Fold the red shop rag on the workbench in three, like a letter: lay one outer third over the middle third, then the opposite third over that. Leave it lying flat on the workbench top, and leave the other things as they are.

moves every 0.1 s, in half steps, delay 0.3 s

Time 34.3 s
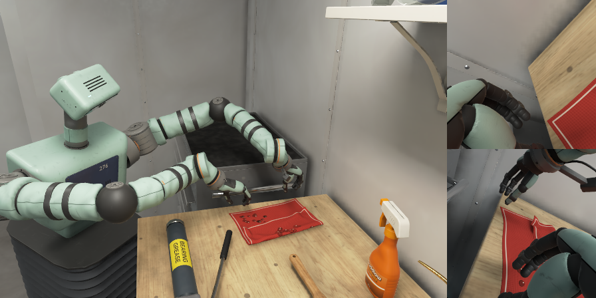C523 R511646480513595528599489490030t513518604i518560605m503561605e437602410 L559646500493598517413502451029t513481604i517440605m503439605e495584539

R500518478 L498518482500476500500
R498504490 L498518482500478498500
R496506498 L498516490500488498500
R496514502 L496516498500496500500
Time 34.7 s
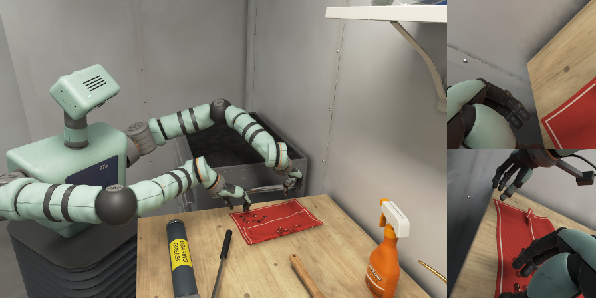C523 R511650477515595527598489483030t513518604i518560605m503561605e437604409 L559648498492598516418503443029t513481604i517440605m503439605e496585536

R496516502 L496516502
R496514500 L496514500
hold
R498504498 Lt500501501
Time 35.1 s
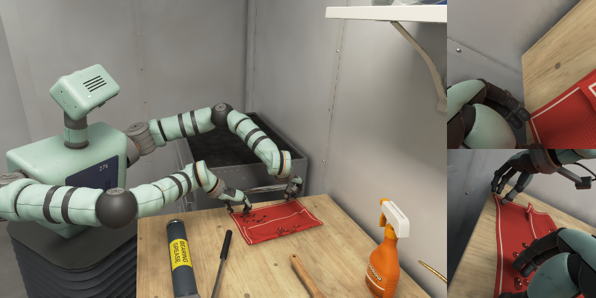C523 R511653477515595527598489483030t513518604i518560605m503561605e437605409 L559653496491598515423503436029t513481604i517440605m503439605e498587530

Rt499498500
Lt500502501i500500501
R500502502500502498500t499501500i500497500m500498500 Lt501499500i500502500m500503500
R504502502t499503501i500495500m500495500 L496502498t501496500i500504500m500505500
R508504500500500498500 L492504496i500505500
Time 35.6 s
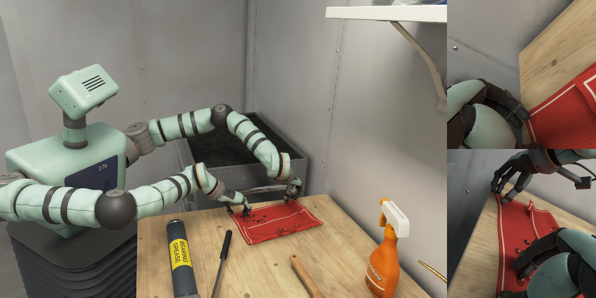C523 R511654477515595527598489483029t514520604i518560605m503561605e437606409 L559654496491598515423503436029t512480604i517439605m503439605e498588530

R510504500500500496500i500495500m500495500 L490504494m500505500
R512504500t499505500i500495500m500495500 L490504494502500498500t500497500i500505500m500505500
R510506500498500494500t499506500i500495500m500495500 L492504496i501506500m500505500
R508506500i500495500m500495500 L492504496t500499501m500505500
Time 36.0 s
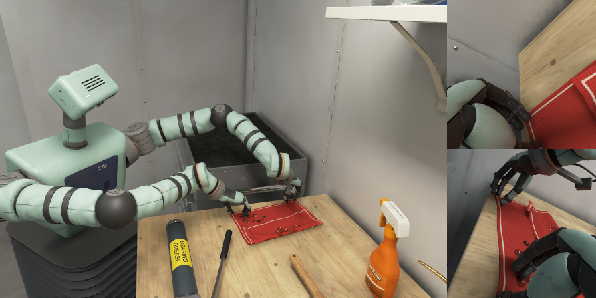C523 R512654477516595527598489483025t514520605i518557605m503557605e437607410 L558654496492598515423503436022t513477604i517442605m503443605e498588530

R506506498500500496500t499506500i500495500m500495500 L492504494t500499501i500506500m500505500
R508506498t498506499i500495500m500495500 L494504494t500498501i500501500m500505500
R508504498t498506499i500495500m500495500 L494504494t500497500m500505500
R508504498t498506500i500494500m500495500 L492504494t500496500m500505500
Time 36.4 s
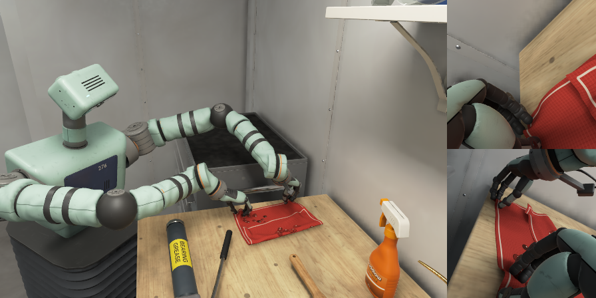C523 R514654477518595526598486483016t514523605i518551605m504552605e437607410 L556654495493598516423505436014t513474604i518445606m503449605e498588530

Ri500494499m500496500 Lt500496500m500505500
R502502500t499503500i500494499m500497501 L494504498m500505500
Rt499505500i500494499m500496501 Lt500496500m500506499
Rt499506500m500496501 L496504498t500496500
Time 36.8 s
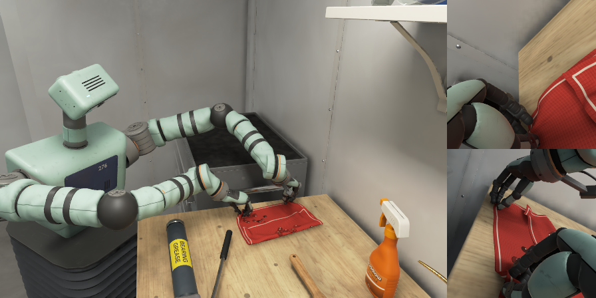C523 R516654476519594527597485483001t514531604i518545606m504544604e437608411 L555654494493598516423505436006t513469604i518445606m503455605e498587529

Rm500496500 Lt500496500
R498502500502502502500t500509497i499494498m500498499 L498502498t500495500m501502500
R498494496508510508500t501516494i498489496m500495498 L500492498500502504500t500495500
R498482492516518514500t501521491i497486494m500493496e500488500 L500480496502504504500i500503500m500501500
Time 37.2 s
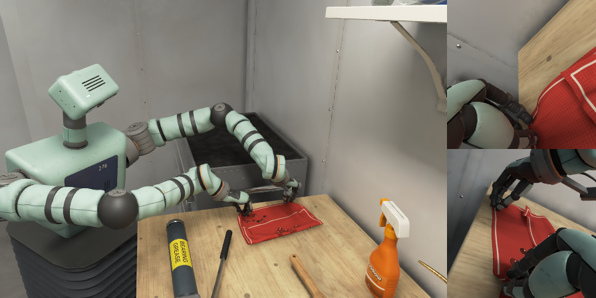C523 R516654476520594526597485483000t514531606i519543606m504542605e437608411 L555654494493598516423505436001t513466605i518445606m503460605e498587529

R498474488526530520500t501519493i497488495m500494497 L502472492504508504500t500493497i500507498m500504498
R496472486528534522500t500514495i497491496m501496498 L502470490504508504500t501485495i500512497m500506497
R496482490518522514500t500512496i498492497m501497499 L498478494502506502500t501482493i499513496m501507496
hold
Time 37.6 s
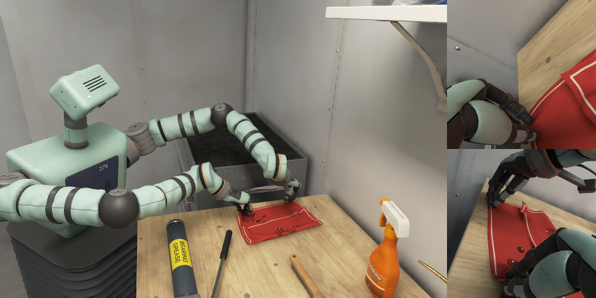C523 R516653476516594531596492475000t513532606i520542605m503540605e437606411 L556653493491598517422504437000t513463605i518446606m504460606e498587529

R496498500502502500500 Lt499502500i499500500m500497501
Lt500506501m500494501
Lt500504500i500502500m500495501
Lt500500499i500504499m500497500
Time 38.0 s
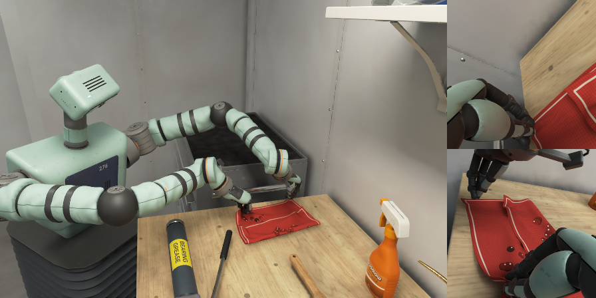C523 R516649474513590542591506459000t512532605i518542605m503540605e437605411 L556649492490598519419504441000t513457604i518451605m503464604e497586528

Lt499498499
L496496502500498500500t499500500i500502499m500497501
L496496506498496498500t499509501i500496500m500489502
L498496510498496496500t499519501i500491500m500485502
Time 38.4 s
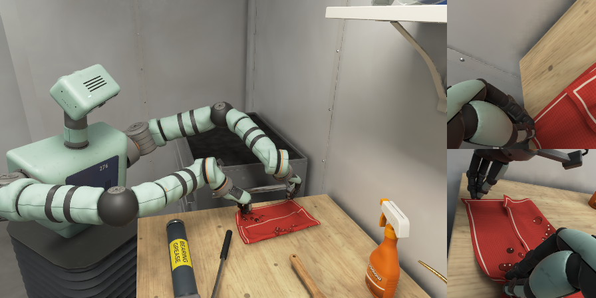C523 R516649474513590542591506459000t513532606i518542605m503540605e437605411 L556649492490598519419504441000t514460603i517451606m504461604e497586528

L496496510500496496500t499520501i500489500m500482502
L496496510500494496500t499517500m500486500
L496494510498494496500t500509500
L496494508
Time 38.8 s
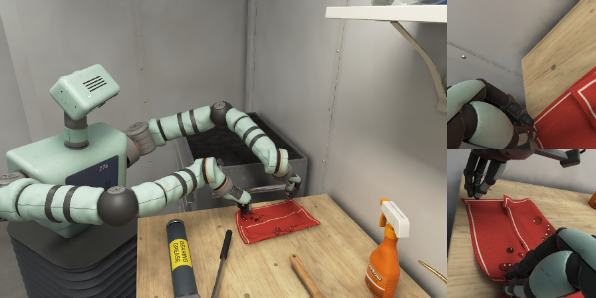C523 R516649474513590542591506459000t513532606i518542605m503540605e437605411 L556649493491598518421504439002t513465604i517448605m504453605e497585529

hold
hold
hold
hold
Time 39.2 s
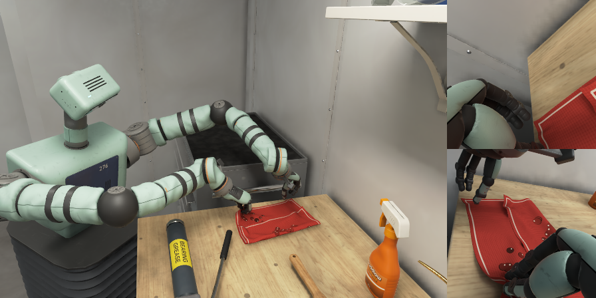C523 R516649474513590542591506459000t513532606i518542605m503540605e437605411 L556649495493598517423505436029t513481604i518439605m504440605e497585531

hold
L494508502500502500500
L490518504500504500500
L492518504500504500500
L496514502
L496512500
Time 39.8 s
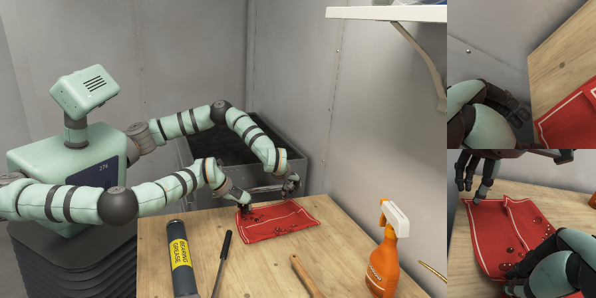C523 R516649474513590542591506459000t513532606i518542605m503540605e437605411 L556650496493598517423505437030t513482605i518439605m504439605e497585531

L496510498
L496506500
hold
Lt501502500
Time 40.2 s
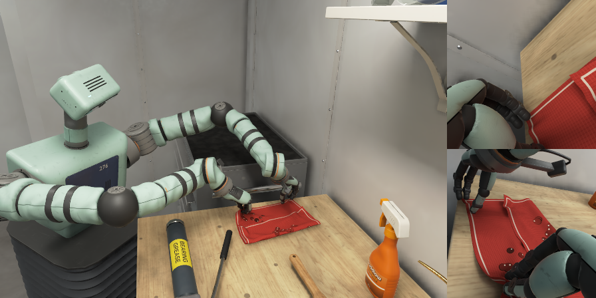C523 R516649474513590542591506459000t513532606i518542605m503540605e437605411 L556654496493598517421505438030t512482604i518439605m504439605e497587532

hold
Lt501502501
Lt501502501
Lt501500501i500503500m500502500
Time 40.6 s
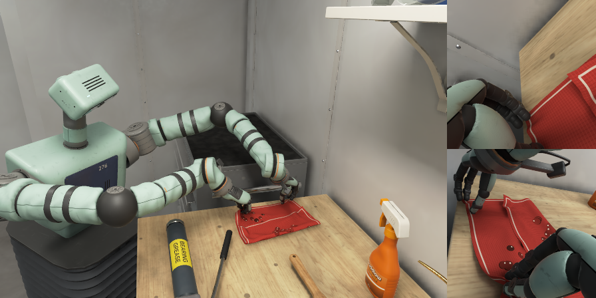C523 R516649474513590542591506459000t513532606i518542605m503540605e437605411 L555654496493598516421505438029t512481604i518439605m504439605e498587532

L494504498t501496500i500505500m500505500
L490504496500500500500
L488504496t501496500i500505500m500505500
L488504496i500505500m500505500
L488502496t500498501i500505500m500505500
R498496498 L490502494502500500500i500506500m500505500
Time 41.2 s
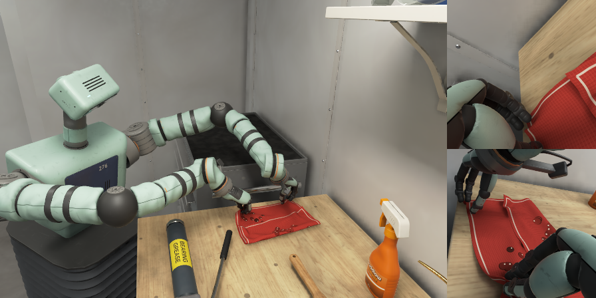C523 R516649474513590542591506459000t513532606i518542605m503540605e437605411 L555654495493598516421504438022t512478604i517443605m504443605e497587532

L492502494t500498501i500506500m500505500
L490502496t500497501i500506500m500505500
L490504496t500497500i500507499m500505500
L492504496t500496500i500507499m500505500
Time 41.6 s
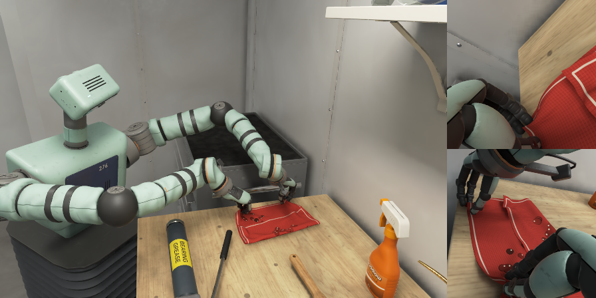C523 R516649474513590542591506459000t513532606i518542605m503540605e437605411 L553654495493598517421505438012t513473604i517447606m504449605e497587532

L492504496t500496500i500507500m500505500
L494502496m500505500
Lt500496500i500500499m500505500
Lt500494500m500506500
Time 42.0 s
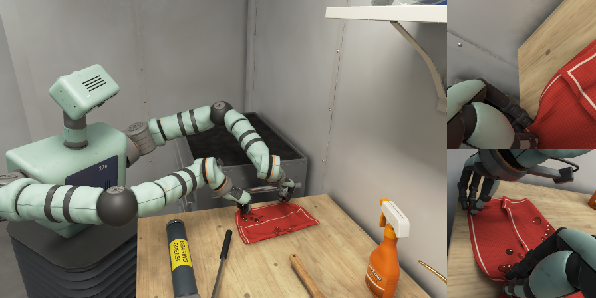C523 R516649474513590542591506459000t513532606i518542605m503540605e437605411 L552654494494598517421505438002t513468604i517454605m504454605e497586531

Lt500493499m500505499
Lt501495498i500505499m500503498
L498492498500502500500t501489496i500510498m501506496
L500480496502504502500t502483493i499514496m501508495
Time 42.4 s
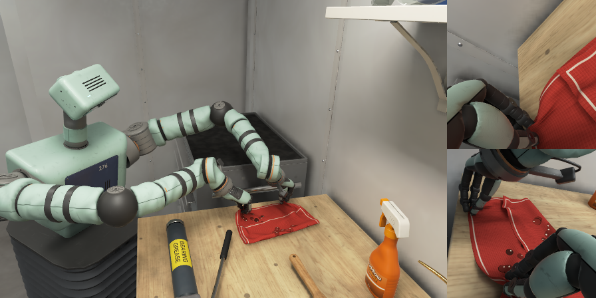C523 R516649474513590542591506459000t513532606i518542605m503540605e437605411 L552654494493598517421505438000t512467605i517454606m503458607e497586531

L504472492504506504500t502481492i499514495m501508496
L502470490504506504500
L500480492502504502500
hold
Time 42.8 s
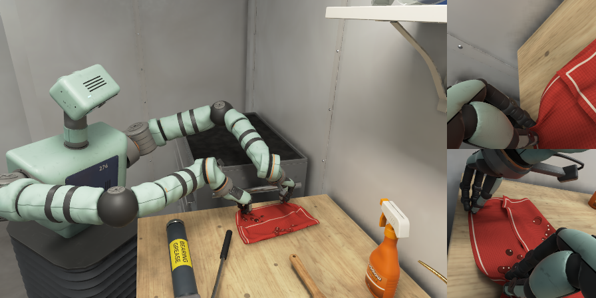C523 R516649474513590542591506459000t513532606i518542605m503540605e437605411 L552653493493598518420505440000t513467605i518455606m503459606e497586531

hold
hold
hold
L496496500
